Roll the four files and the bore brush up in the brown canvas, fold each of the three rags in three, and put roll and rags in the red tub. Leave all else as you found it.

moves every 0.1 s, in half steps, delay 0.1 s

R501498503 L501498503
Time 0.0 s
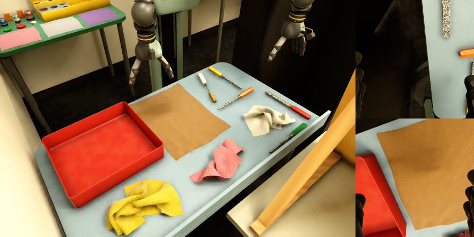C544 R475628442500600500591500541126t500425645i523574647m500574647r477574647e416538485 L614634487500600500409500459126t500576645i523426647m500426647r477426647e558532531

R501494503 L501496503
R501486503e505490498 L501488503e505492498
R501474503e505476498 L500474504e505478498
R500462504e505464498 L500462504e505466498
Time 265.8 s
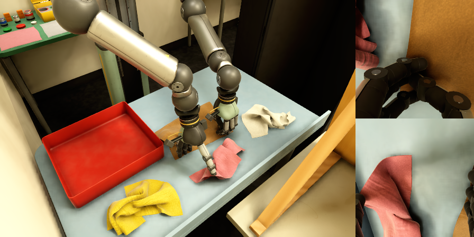C544 R516664372518595476443531576126t500425645i523574646m500574647r477575646e443549393 L542670411503600495440506580000t500501642i523506642m500490648r477506642e515590498

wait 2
Rm500500499
hold
Rm500501499
hold
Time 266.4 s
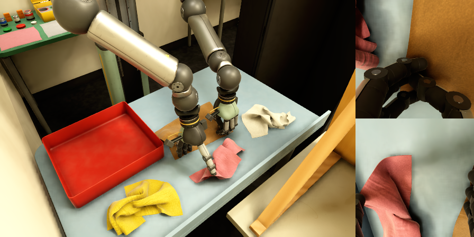C544 R516664372518595476443530576126t500425645i523574646m500574647r477574646e443549393 L542670411503600495440506580000t500501642i523506642m500490648r477506642e515590498

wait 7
Rr500500501
hold
hold
hold
hold
hold
Rr500500499
hold
hold
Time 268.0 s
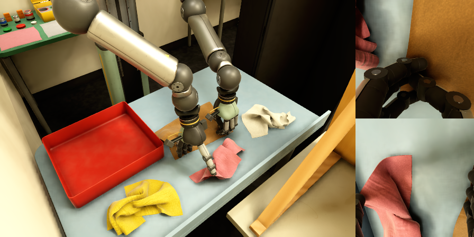C544 R516664372518595476443530576126t500425645i523574646m500574646r477574647e443549393 L542670411503600495440506580000t500501642i523506642m500490648r477506642e515590498

hold
Rm500499500
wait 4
Rm500500501
hold
Rr500500501
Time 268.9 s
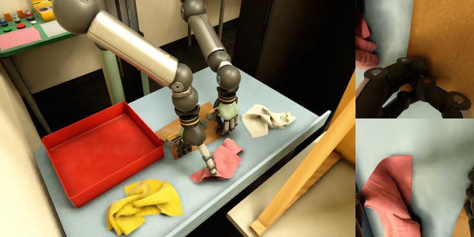C544 R516664372518595475443531576126t500425645i523574646m500574647r477574646e443549393 L542670411503600495440506580000t500501642i523506642m500490648r477506642e515590498

hold
hold
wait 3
Rm500500499
Rr500500499
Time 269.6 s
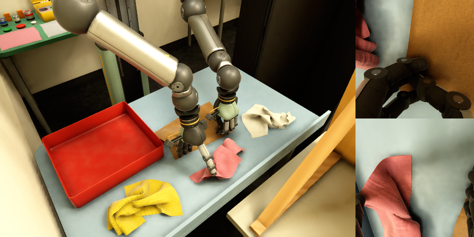C544 R516664372518595476443530576126t500425645i523574646m500574647r477574647e443549393 L542670411503600495440506580000t500501642i523506642m500490648r477506642e515590498

hold
hold
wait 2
Rm500500501
hold
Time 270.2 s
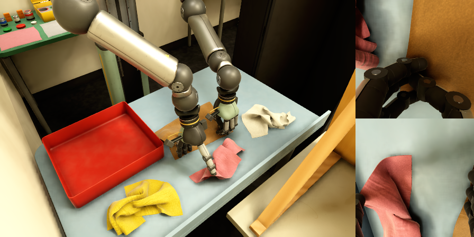C544 R516664372518595475443531576126t500425645i523574646m500574646r477574646e443549393 L542670411503600495440506580000t500501642i523506642m500490648r477506642e515590498

hold
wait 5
Rm500500499
hold
hold
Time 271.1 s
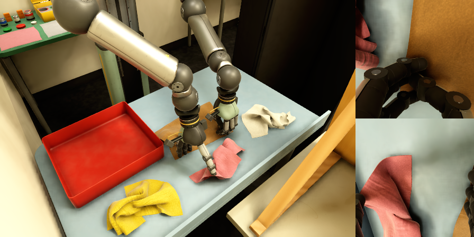C544 R516664372518595476443531576126t500425645i523574646m500574647r477574646e443549393 L542670411503600495440506580000t500501642i523506642m500490648r477506642e515590498

hold
Rr500500501
hold
hold
hold
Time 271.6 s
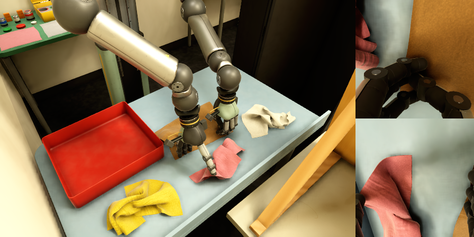C544 R516664372518595475443531576126t500425645i523574646m500574646r477574647e443549393 L542670411503600495440506580000t500501642i523506642m500490648r477506642e515590498

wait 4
Rr500499499
hold
hold
hold
Rm500500501 Le512494496
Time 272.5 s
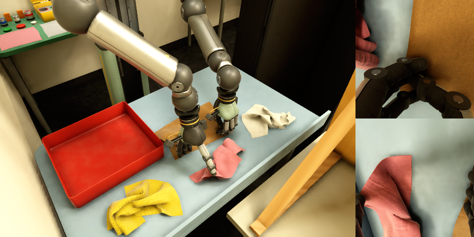C544 R516664372518595476443531576126t500425645i523574646m500574646r477574646e443549393 L542670411503600495440506580000t500501642i523506642m500490648r477506642e515590498

Le521494497
Le524494497
Rr500500501 Le525492495
Le527490492
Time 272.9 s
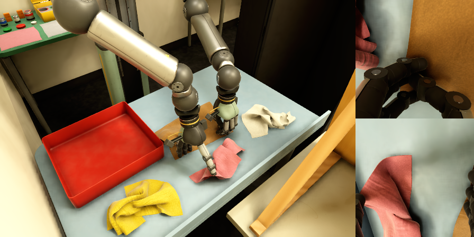C544 R516664372518595475443531576126t500425645i523574646m500574647r477573646e443549393 L542670411504600495440506580000t500501642i523506642m500490648r477506642e518590499

Le528488490
L501500506e528488490
R498494503 L501490510498500503500e515498503
R496488507 L503476517496500507500
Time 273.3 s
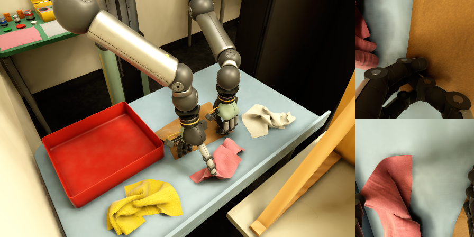C544 R516664372518595476443531576126t500425645i523574646m500574647r477574647e443549393 L542670411504600495440506580000t500500642i523506642m500490648r477506642e523588498

R492482509 L502462526492500509500
R490482512 L504454534489500509500
R486490517 L508454549484500513500
R485500519 L515460558479500517500t500493497i500497502m500514495r500497502
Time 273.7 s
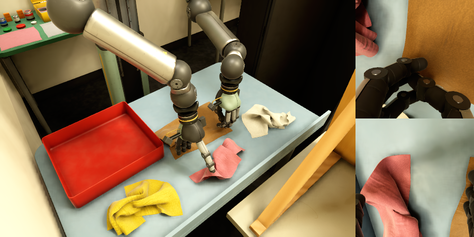C544 R515661373518595475443531576126t500425645i523574646m500574647r477574647e441547391 L543663416498599489440507580000t500500642i523506642m500489648r477506642e519592505

R486506517 L515472558479498517500t500497498i500495502m500511496r500495502
R487506516 L513480549484498513500t500502500i500493503m500508497r500493503e452504500
R492504509 L506490530492500509500t500505501i500493503m500506498r500493503e478498493
L502496511498500503500t500503500i500496502m500506498e497498493
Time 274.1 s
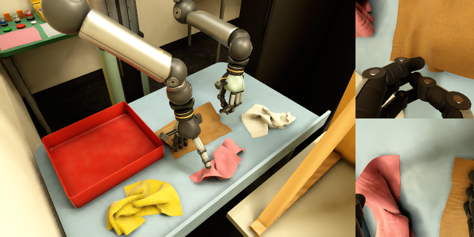C544 R512662377518595475443531576126t500425645i523574646m500574647r477574647e438548391 L546656427487596475438512577000t500502643i523501644m500490648r477502644e506596510

Lt500501500r500498501
hold
hold
hold
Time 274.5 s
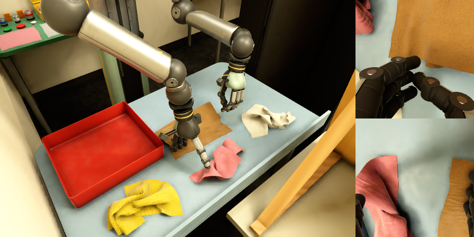C544 R512663377518595475443531576126t500425645i523574646m500574647r477574647e438548391 L546656428485595474438512577000t500506643i523498646m500492648r477498646e505595510

Lr500499500
Lt500506502i500486505m500494502r500486505
Lt500529508i500453508m500472506r500456508
Lt500555506i500419495m500456505r500422496
Lt500557502i500422483m500447498r500424485
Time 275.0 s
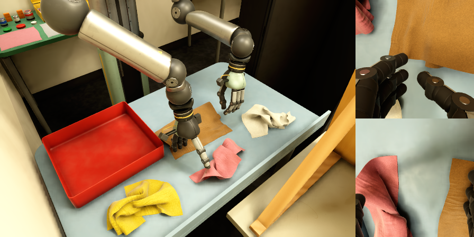C544 R512663377518595475443531576126t500425645i523574646m500574647r477574647e438548391 L546656428485595474438512577011t500512646i523482651m500484651r477483651e505595510

Lt500545496m500458494r500447481
Lt500527493i500477486m500474493r500474485
Lt500516494i500488491r500488492
Li500491493r500495496
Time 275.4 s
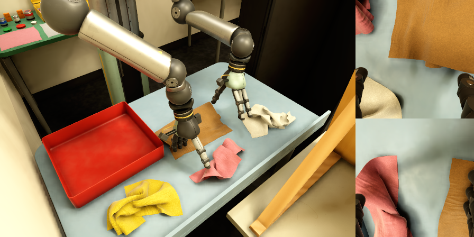C544 R512663377518595475443531576126t500425645i523574646m500574647r477574647e438548391 L546656428485595474438512577120t500568649i523407636m500430649r477406637e505595510

Lt500505498m500499499r500494495
Lt500502499r500496497
Li500499499r500496496
Lr500496496
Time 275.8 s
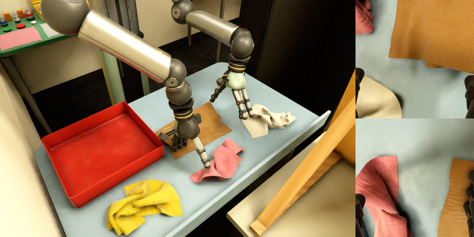C544 R512663377518595475443531576126t500425645i523574646m500574647r477574647e438548391 L546656428485595474438512577126t500576645i523398629m500426647r477401633e505595510

hold
hold
L503504509495500504500t500499500m500501500
R499500502 L509510518492500509500t500495500m500504500e506498494
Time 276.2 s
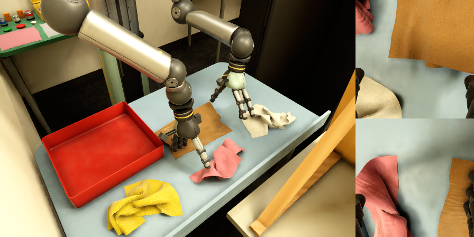C544 R512663377518595475443531576126t500425645i523574646m500574647r477574647e438548391 L546656428485595474438512577126t500576645i523398629m500426647r477398629e505595510

R499504502 L514516526486500514500t500492500m500507500e513496492
R499504502 L516520530483498518500t500490500m500509500e516496491
R499504502 L513522530482498519500t500490500m500510500
R499504502 L510522525483498518500t500491500m500511500
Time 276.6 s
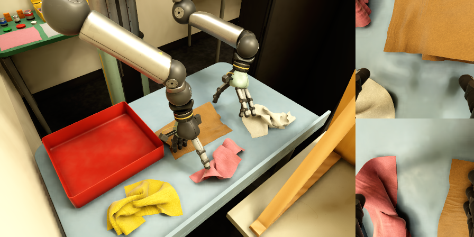C544 R512664377518595475443531576126t500425645i523574646m500574647r477574647e438548391 L549660434475590464436513575113t500566645i523398629m500435647r477398629e506595508

R499504502 L502520516486498514500t500493499m500510499e517498497
R497502501 L499518509488500511500t500494499m500510499e514500500
R497504501m500500499 L498516503490500508500t500494500m500510500
L499514504494498506500t500493500m500511500
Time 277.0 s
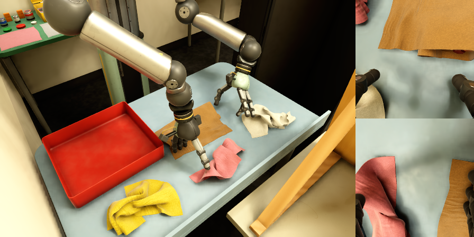C544 R512664377518595475443531576126t500425645i523574646m500574647r477574647e439549391 L550664436467583455434514574094t500559645i523398629m500447646r477398629e509595508

Rr500501499 Lt500492500m500512500
Lt500491500m500512500
Lt500491500m500512500
Lt500491500m500512500
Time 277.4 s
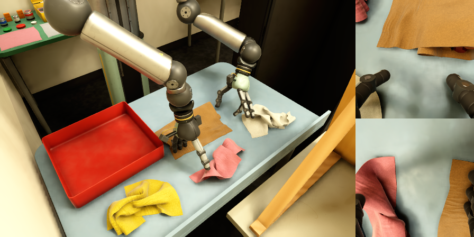C544 R512664377518595476443530576126t500425645i523574646m500574646r477574646e439549391 L550666437465581452433514573073t500551645i523398629m500460646r477398629e510595509

Lt500491500m500510500
Lt500492500m500505500
L497498501t500491500m500504500
Rr500500501 Lt500490500m500502500
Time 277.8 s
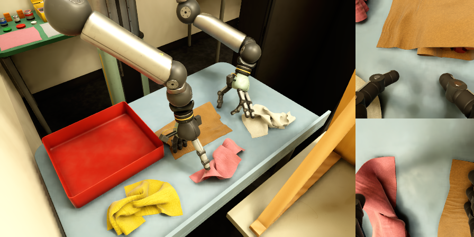C544 R512664377518595476443530576126t500425645i523574646m500574646r477574646e439549391 L550666437465581452433514573051t500541645i523398629m500472647r477398629e510595509

L497498501t500489500
Lt500497499i500501500m500505499r500500501
Ri500499501 Lt500491498i500504504m500515496r500503503
Lt500497500i500499500m500499500r500500501
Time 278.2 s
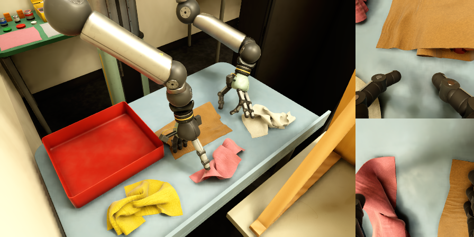C544 R512664377518595476443530576126t500425645i523574646m500574646r477574647e439549391 L549666437465581452433514573038t500532645i523399630m500476646r477397629e510595509

Lt500496500m500501500
Rr500500499 Lt500499501m500492502r500498498
hold
hold
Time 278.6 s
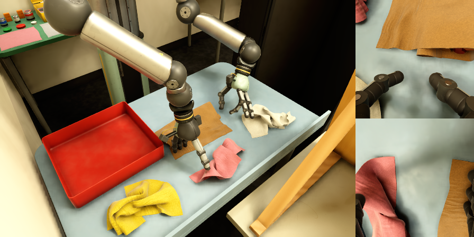C544 R512664377518595476443530576126t500425645i523574647m500574646r477574647e439549391 L549666437465581452433514573033t500528645i523398629m500477646r477398630e510595509

hold
hold
L495498497501502498500t500497499m500503499
L493498493504502498500t500493498i500503502m500509498r500503503
Ri500500499 L486496488506502499500t500497500i500499500m500502500r500500501
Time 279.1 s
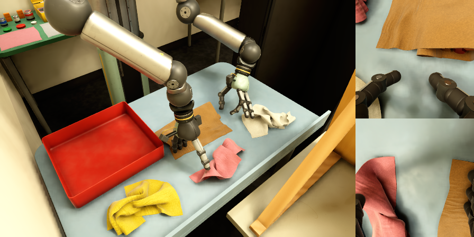C544 R512664377518595476443530576126t500425645i523574647m500574646r477574646e439549391 L549666436465581453433514573036t500528645i523398629m500474647r477397629e510595509

L483496486508502498500t500494499i500501501m500507499r500502502
L481496485509504497500t500500501i500498499m500499501r500499499
L481498485507502497500t500497499m500505499r500499499
Ri500499501m500500501r500500501 L480502487504500498500t500501501m500498501
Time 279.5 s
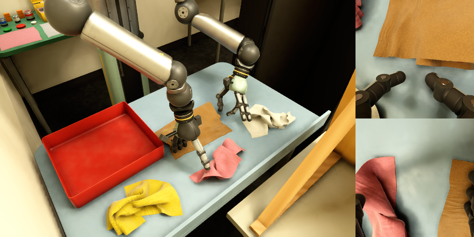C544 R512664377518595476443530576126t500425645i523574646m500574646r477574646e439549391 L546666433466584458435511575024t500522644i523398630m500481646r477399631e508594507

L479506488502500497500m500498501r500498498
L482508488
Rm500499500 L484510492501500498500
L490510493
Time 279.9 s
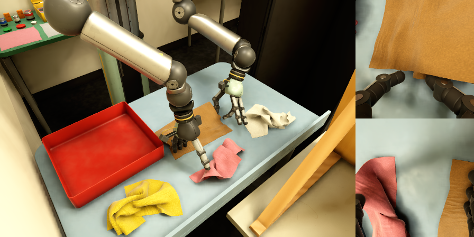C544 R512664377518595476443530576126t500425645i523574647m500574647r477574647e439549391 L542667430467586460435510576026t500523645i523397629m500480646r477399631e506595508

L493510496
L497508498
L496508499
R499504502r500500499
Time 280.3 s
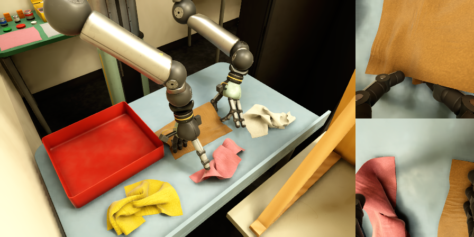C544 R512664377518595476443530576126t500425645i523574647m500573647r477574647e439549391 L541669429467586461436510576025t500522645i523397629m500479647r477399631e506595509

hold
Rr500501499 Lt500502501
Rm500501500
Lt500503501
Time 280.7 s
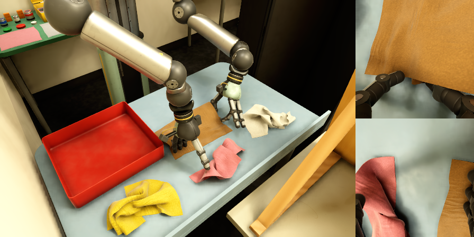C544 R512664377518595476443530576126t500425645i523574647m500573647r477574646e439549392 L541669429467586461436510576025t500522644i523397629m500479647r477399631e506595509

hold
Ri500501500
Lt500504501
Lt500504502
hold
hold
Lt500504502
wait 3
Lt500505502
Rm500500499
Ri500500499
hold
hold
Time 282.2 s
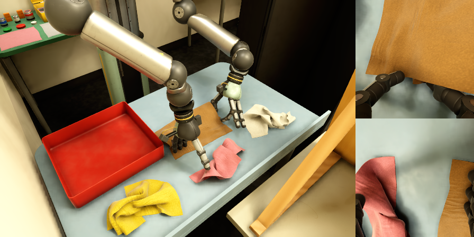C544 R512664377518595476443530576126t500425645i523574647m500574646r477574646e439549392 L541669429467586461436510576026t500523645i523397629m500479647r477399631e507595509

Rm500500501
Rr500500501 Lt500505502
Ri500500501
hold
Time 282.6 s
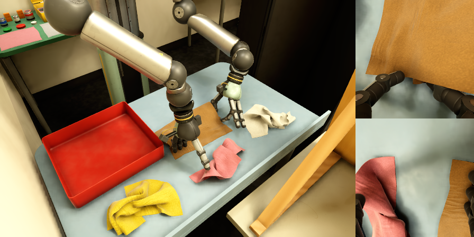C544 R512664377518595476443530576126t500425645i523574646m500574647r477574646e439549391 L541669429467586461436510576026t500523645i523397629m500479647r477399631e507595509

R498506503 L496508502
L498510503
L500510507
Rr500500499 L503508509
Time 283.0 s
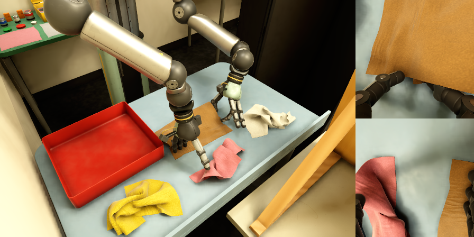C544 R512664377518595476443530576126t500425645i523574647m500574647r477574647e439549391 L541669429467586461436510576026t500523645i523397629m500479647r477399631e507595509

Rm500500499 L507508512
L512504510
R497506501m500501499 L513504513t500502500
Rm500501500 L514504514
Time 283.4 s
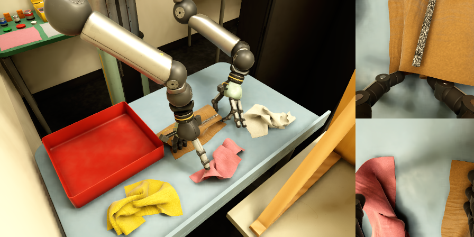C544 R512664377518595476443530576126t500425645i523574647m500573646r477574646e439549392 L542669430467586461435510576028t500525646i523397629m500479647r477399631e507595509

L513504513
L511504512t500501500
L508504510
L506502509
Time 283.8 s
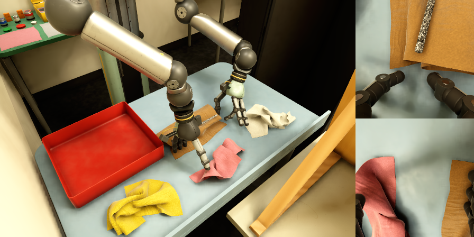C544 R512664377517596476443530576126t500425645i523574647m500574646r477574646e439549392 L545670432467586461435510576028t500525645i523397629m500479647r477399631e509595509

Lt500501500
Rm500499500 L502502504t500500501
Rr500500501 Lt500499500
hold
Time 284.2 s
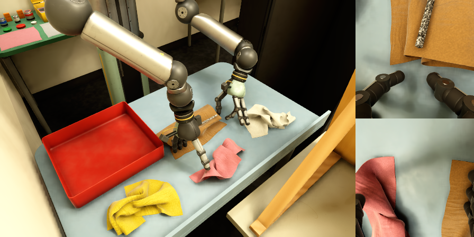C544 R512664377517596476443530576126t500425645i523574647m500574646r477574646e439549392 L546670433467586461435510576028t500525645i523397629m500479647r477399631e509595510

Ri500500499
Lt500499500
Rm500501500
Lt500499500
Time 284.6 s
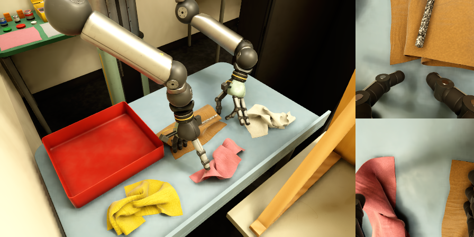C544 R512664377518596476443530576126t500425645i523574646m500573646r477574647e439549392 L546670433467586461435510576027t500524645i523397629m500479647r477399631e509595510

hold
Ri500499501 Lt500498500
Rr500500499 L501496503
L502484504502502501500t500497500
